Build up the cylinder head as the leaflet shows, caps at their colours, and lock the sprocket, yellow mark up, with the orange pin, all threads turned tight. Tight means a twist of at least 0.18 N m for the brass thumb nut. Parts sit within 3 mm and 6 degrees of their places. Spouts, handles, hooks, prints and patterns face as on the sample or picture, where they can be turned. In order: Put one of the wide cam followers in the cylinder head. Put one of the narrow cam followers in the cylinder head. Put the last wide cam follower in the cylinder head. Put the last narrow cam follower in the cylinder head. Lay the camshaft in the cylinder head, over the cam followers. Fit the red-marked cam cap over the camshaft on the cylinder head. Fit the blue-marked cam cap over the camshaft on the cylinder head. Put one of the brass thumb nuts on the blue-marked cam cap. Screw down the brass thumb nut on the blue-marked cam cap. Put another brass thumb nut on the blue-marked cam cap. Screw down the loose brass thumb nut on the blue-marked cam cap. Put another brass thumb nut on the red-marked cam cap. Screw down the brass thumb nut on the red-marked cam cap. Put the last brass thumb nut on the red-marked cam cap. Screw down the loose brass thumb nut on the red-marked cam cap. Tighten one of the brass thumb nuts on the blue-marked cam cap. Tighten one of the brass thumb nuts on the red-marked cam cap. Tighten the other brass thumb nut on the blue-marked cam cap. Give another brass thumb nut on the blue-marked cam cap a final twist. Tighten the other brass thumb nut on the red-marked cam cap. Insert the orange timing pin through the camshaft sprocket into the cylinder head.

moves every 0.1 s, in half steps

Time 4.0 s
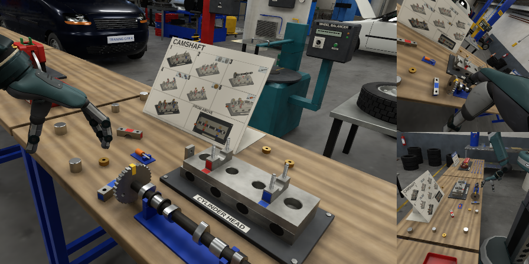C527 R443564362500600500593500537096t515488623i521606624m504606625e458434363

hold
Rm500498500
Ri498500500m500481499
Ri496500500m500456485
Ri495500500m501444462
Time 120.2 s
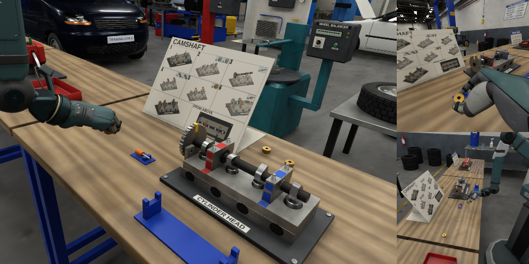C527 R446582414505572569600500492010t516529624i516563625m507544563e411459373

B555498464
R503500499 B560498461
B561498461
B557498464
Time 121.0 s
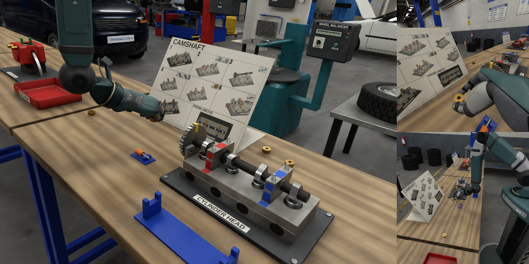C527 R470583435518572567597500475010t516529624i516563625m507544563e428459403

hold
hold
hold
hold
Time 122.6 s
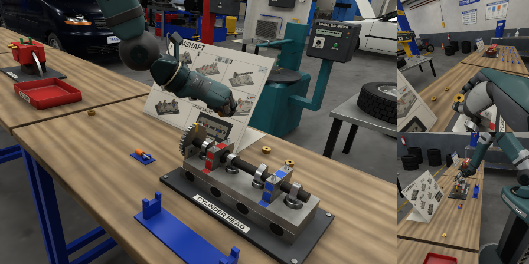C527 R514563406537572559585500447010t516529624i516563625m507544563e429449381

R581494423498516499500
R580496420500516500500
R578502419500516500500
R574508418499514497500
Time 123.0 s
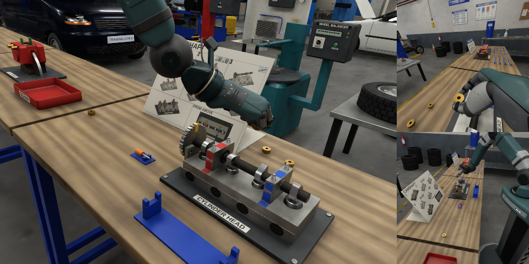C527 R532562390543572554578500438010t516529624i516563625m507544563e434455375

R570520418499514497500
R563532424500512500500
R544542444500508500500
R524544467498504499500
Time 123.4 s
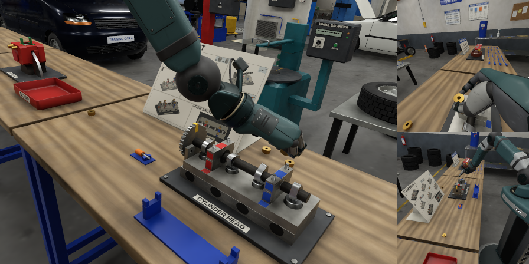C527 R546570375547573550573500431010t516529624i516563625m507544563e441465369

R509528484
R500510494501502498500
R499500497
hold
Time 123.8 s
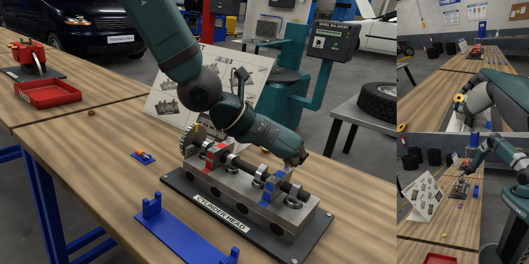C527 R546572374548572550572499431010t516529624i516563625m507544563e442469368

hold
R497500501
R496500500
R496500500
hold
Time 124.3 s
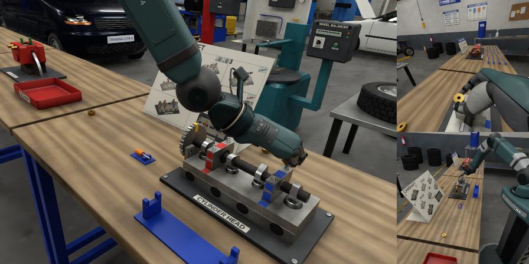C527 R546572374548572549572499431010t516529624i516563625m507544563e442468368

R500500500
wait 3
R500500500
R500506500
R500512500
R500514500
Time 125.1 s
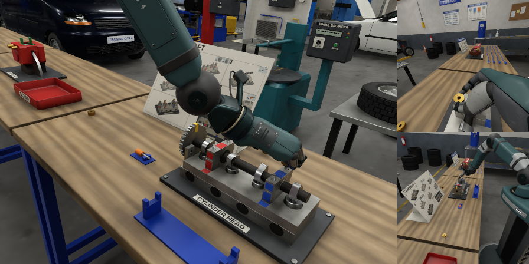C527 R546574374548572549572499431010t516529624i516563625m507544563e443469368

R500512500503502499500
R500506500
R500502500500500500500
hold
hold
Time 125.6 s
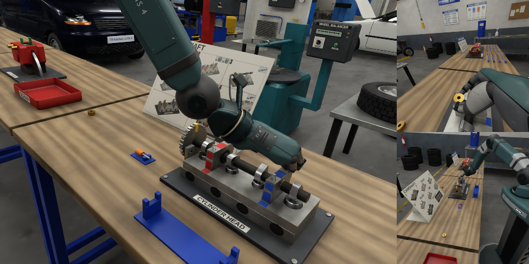C527 R546575374549572550572500430010t516529624i515564625m507544563e443471368

Rt500508498i501493498
Rt499500500i500499500
Rt500498500i500502500
R500500500t500496500i500504500
Rt500496500i500504500
hold
Ri500502500m500499504
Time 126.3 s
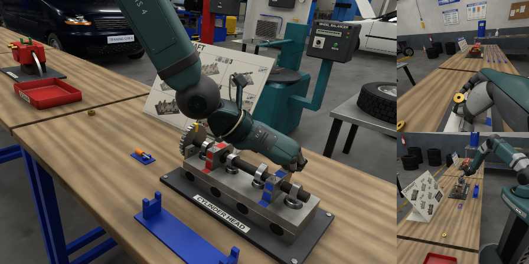C527 R546575374549572550572500430017t515525624i515568625m507544563e443471368

Rm500499507
R498498499495496507500t500489500i500511500m500498507
R494496498487490516500t500485500i500515500m500500506
R493494497481484525500m500501505
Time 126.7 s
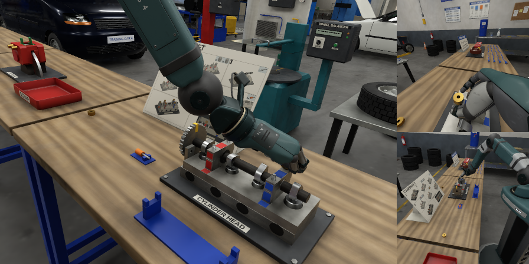C527 R545575374543576548574501433028t515517625i515577626m507542571e443469367

R491494496479482526500
R489496496479480524500
R488494497482480523500
R488494497482480523500
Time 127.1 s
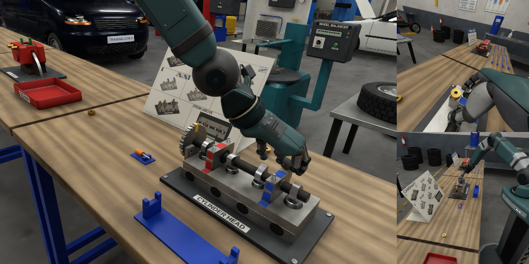C527 R542575373522589540582506443039t515509625i515584625m507544574e442467367

R488496497483478521500
R488496497484478519500
R486496498484476517500
R486496498484476517500
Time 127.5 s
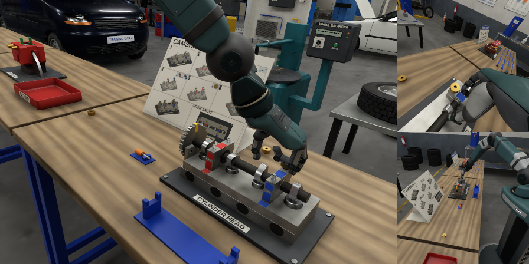C527 R539574372503595531589512456039t515509625i515584625m507544574e441466367

R487496499485476516500
R491496501486476514500
R491498501488474514500
R491498501488474514500
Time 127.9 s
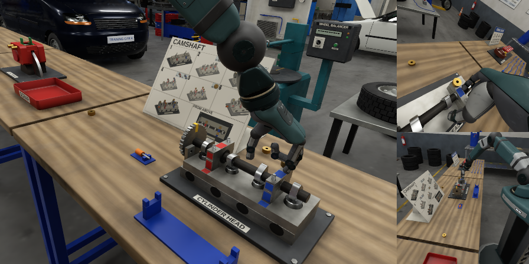C527 R536573371487597520594518472039t515509625i515584625m507544574e442467368

R493498501488474513500
R493496508492478510500
R485498520496486505500
R493500534500492500500
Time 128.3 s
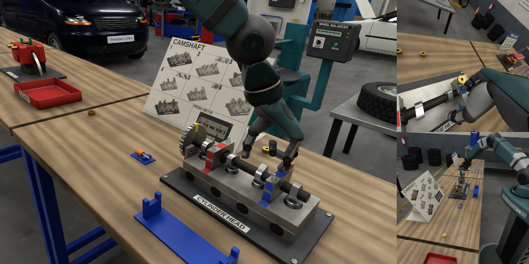C527 R533573373478597511596523485039t515509625i515584625m507544574e442468369

R511500543500494500500
R530500544500494500500
R546502536500494500500i501506500
R544504514500498500500i500509500
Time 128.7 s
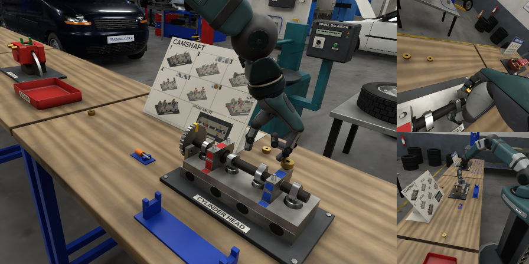C527 R538573380478597509597523489038t515509625i516580625m507544574e444472372

R532502489500502500500
R510500470501506498500i500501500
R487500458501508498500i500499500
R470500458500508500500i500498500
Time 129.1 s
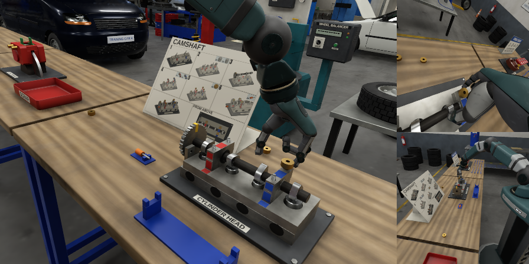C527 R541573376479597510596522486042t515509624i516589625m507544574e445475370

R457500468i499495500
R456500486i499491501
R465500512500498500500i500491501
R489500532500496500500i500498500
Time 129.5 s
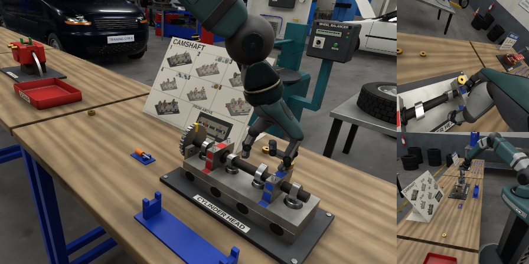C527 R533573373479597511596523485040t515509624i515583626m507544574e442468369

R513500542500494500500i500501500
R529500540500494500500
R544500535500494500500i501507500
R544504514i501510500
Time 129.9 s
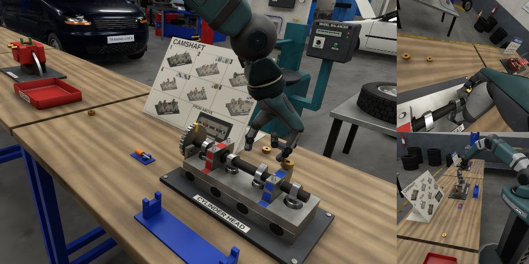C527 R536573380479597510597523489036t515509625i515577626m507544574e444472372

R532504489500502500500i500509500
R510500470500506500500i500502500
R487498458500508500500i500499500
R472498458500506500500i500497500
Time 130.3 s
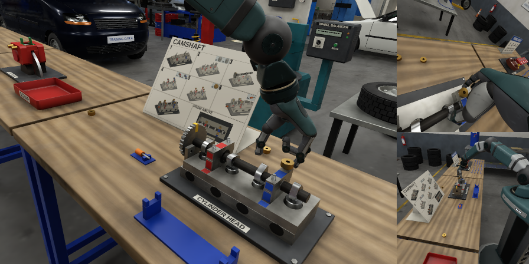C527 R541573376479597511596523486042t515509625i516589625m507544574e445475370

R457500468500504500500
R454500486i499491500
R465500512500498500500i500491500
R489500532500494500500i500498500
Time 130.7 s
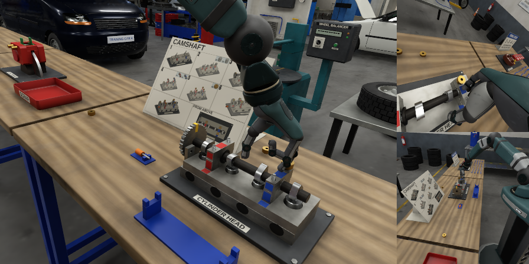C527 R533573373479597511596522485039t515509624i515583625m507544574e442468369

R513500542499494502500i500501500
R529500540499494502500
R544500535500494500500i501507500
R543504515500498500500i501510500
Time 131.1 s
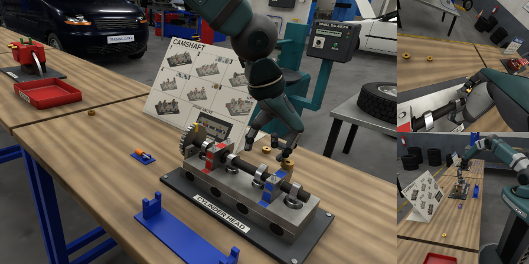C527 R538573380478597510597523489037t515509625i515579625m507544574e444472372

R532504489500502500500i500509500
R510500470500506500500i500502500
R489498459500508500500i500499500
R472498458500506500500i500498500
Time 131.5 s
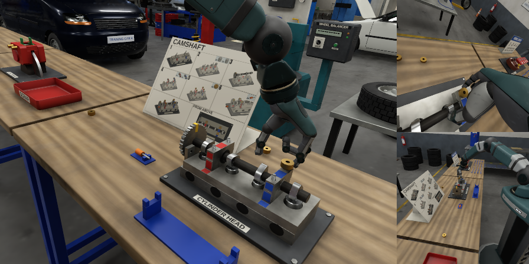C527 R541573376478597511596523486042t515509625i516589625m507544574e445476370

R457500468500504500500i499495500
R454500486i499491501
R465500512500498500500i500490501
R489500532500494500500i500498500
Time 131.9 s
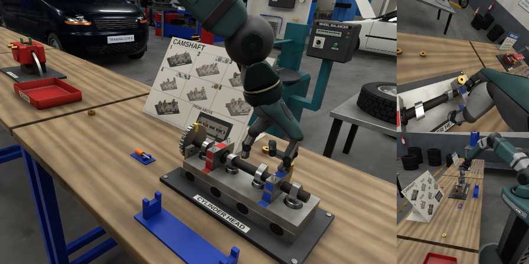C527 R533573373479597511596523485040t515509624i515583626m507544574e442468369

R513500542500492500500i500501500
R529500540500494500500
R542500534500496500500i501507500
R539504522i501509500
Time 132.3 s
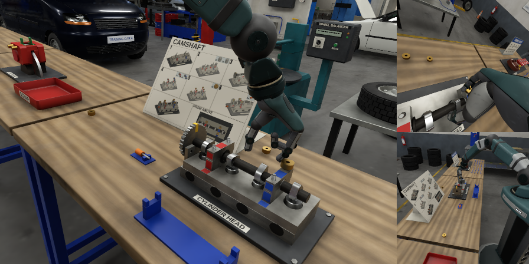C527 R538573380478597510597523489037t515509625i515579625m507544574e444472372

R522504509500498500500i500508500
Ri500501500
R497496501500500500500
hold
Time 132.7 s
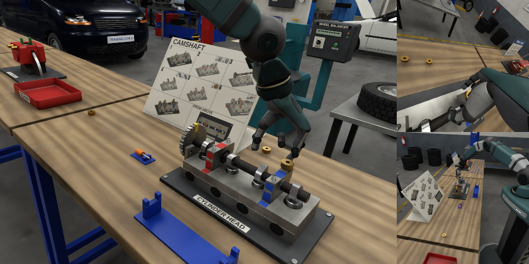C527 R540573381478597510597523490040t515509625i515585625m507544574e445475373

hold
R510500487500502500500
R513500473500504500500
R499502461500506500500
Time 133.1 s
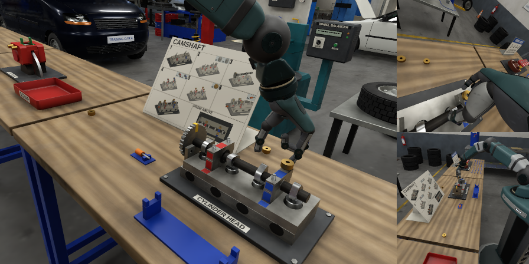C527 R542573379478597510597523488040t515509624i515585625m507544574e446477371

R479500455500508500500
R461498463500506500500i499498500
R452500474500504500500i499494500
R460502499500500500500i500491501
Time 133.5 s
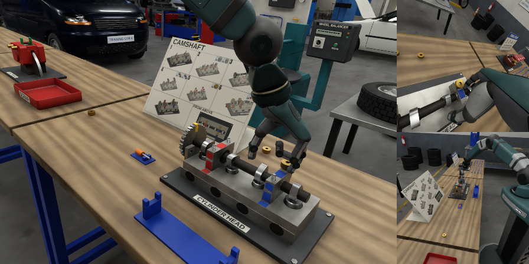C527 R536573371479597511596523484042t515509624i515587625m507544574e443470368

R478500523500496500500i500495500
R499500539499494502500i500499500
R521500543499492502500i500501500
R536500538i501504500
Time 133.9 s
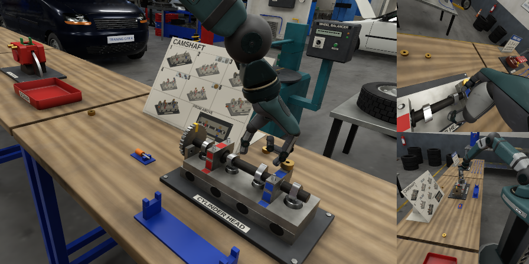C527 R534573378478597510597523488037t515509625i515578625m507544574e443469371

R545502527500496500500i501508500
R540504501500500500500i500509500
R523502479500504500500i500504500
R498498462501506498500i499500500
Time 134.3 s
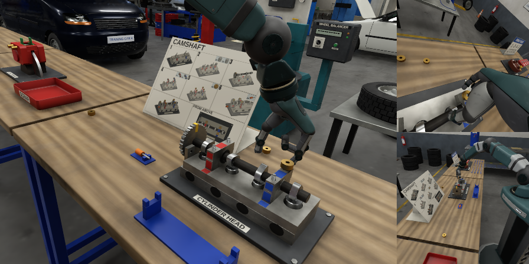C527 R542574379478597510596523488041t515509625i515586625m507544574e446477371

R477498456500508500500i500498500
R463500463500506500500
R454500475i500492501
R460500499i500491501
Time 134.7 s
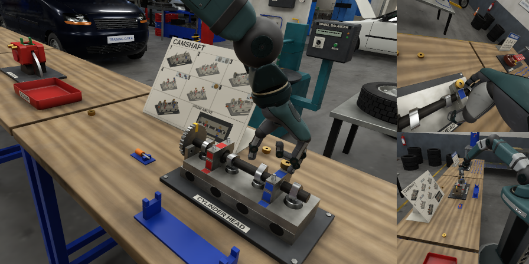C527 R537574372479597511596523484043t515509624i515590625m507544574e443470368

R476500523500496500500i500495500
R499502539499494502500i500500499
R521500543499492502500i500501500
R536500538500494500500i501505500
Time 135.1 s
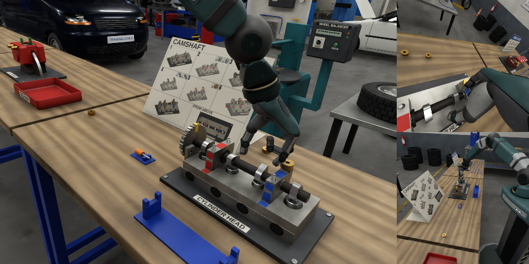C527 R534573378478597510597523488037t515509625i515578625m507544574e443469371

R545502527i501508501
R540502501i500509500
R523500479500502500500i500503500
R498498462500506500500i500499500
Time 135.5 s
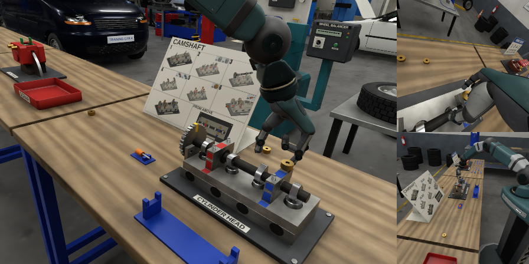C527 R542573379478597510597523488041t515509625i515586625m507544574e446477371

R477500456500508500500
R464500462500506500500i499497500
R452500474500504500500i499493500
R459500501500500500500i500491500
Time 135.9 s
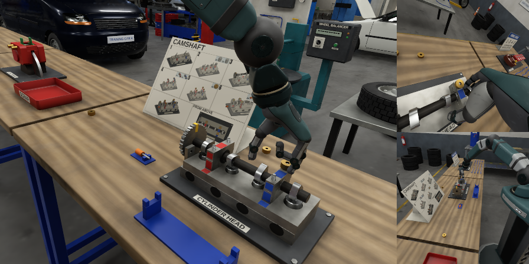C527 R537574372479597511596523484043t515509624i515590625m507544574e443470368

R476500523500496500500i500496500
R502502538499494502500i500499500
R521500543499494502500i500501500
R536500538500494500500i501505500
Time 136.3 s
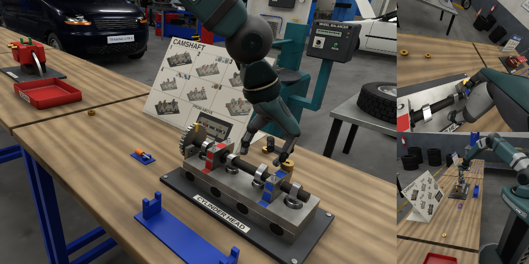C527 R534573376478597510596523487037t515509625i514578625m507544574e443469371

R544502529i501509501
R540504503i501510500
R523500479500504500500i500504500
R498498462500506500500i500499500
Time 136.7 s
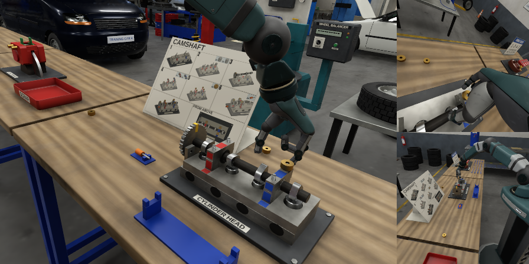C527 R542574379478597510597523488041t515509625i516587625m507544574e446477371

R479498457500508500500
R464500462500506500500
R456500471500504500500i499492500
R465500486i500490500
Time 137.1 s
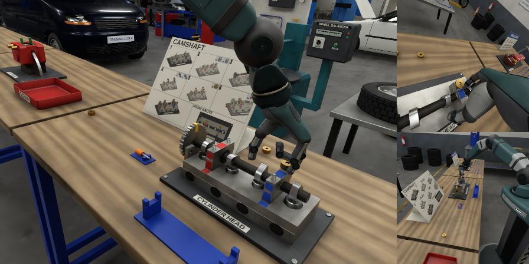C527 R536574371479597511596523484041t515509624i515587625m507544574e443470368

hold
Ri499500500
Ri500502500
R497500501
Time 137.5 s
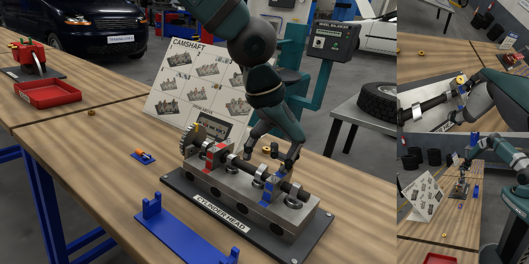C527 R535574371479597511596523484039t515509625i515583625m507544574e443469368

R490500513500498500500
R490500526500496500500
R502498538500494500500
R521498545500492500500
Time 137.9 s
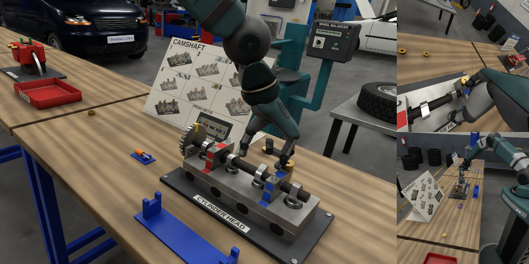C527 R533574374478597511596523486039t515509625i515583625m507544574e442468370

R537500541
R546504531500494500500t500505500i501495501
R536506512494486498500t500511500
R517502500491478496500t500511500i500495500
